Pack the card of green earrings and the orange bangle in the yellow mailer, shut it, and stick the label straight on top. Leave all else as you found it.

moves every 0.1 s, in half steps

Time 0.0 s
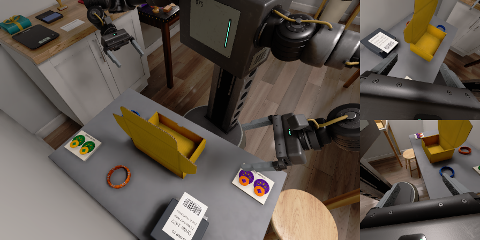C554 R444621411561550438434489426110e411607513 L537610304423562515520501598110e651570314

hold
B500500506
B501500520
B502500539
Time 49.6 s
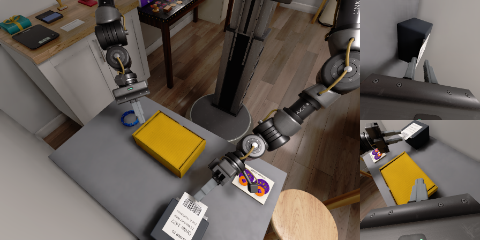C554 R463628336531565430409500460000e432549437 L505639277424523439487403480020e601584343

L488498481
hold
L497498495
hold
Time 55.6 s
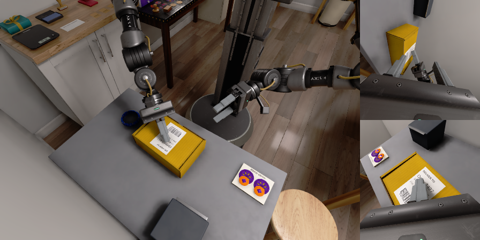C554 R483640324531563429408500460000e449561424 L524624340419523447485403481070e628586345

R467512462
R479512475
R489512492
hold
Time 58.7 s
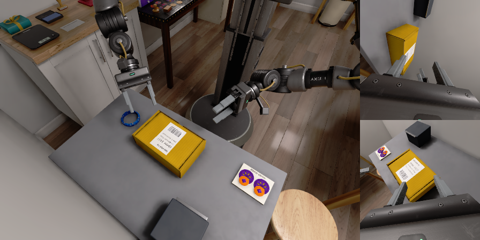C554 R464623347530564429408500460069e425544446 L524625339419523447485403481070e628586344

hold
hold
hold
hold
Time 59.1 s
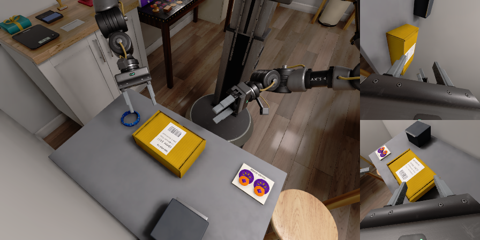C554 R464623347530564429408500460069e425544446 L524625339419523447485403481070e628586344

hold
hold
hold
hold
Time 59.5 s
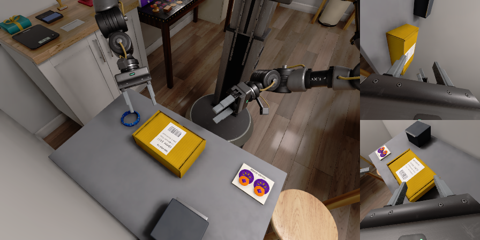C554 R464623347530564429408500460069e425544446 L524625339419523447485403481070e628586344

done
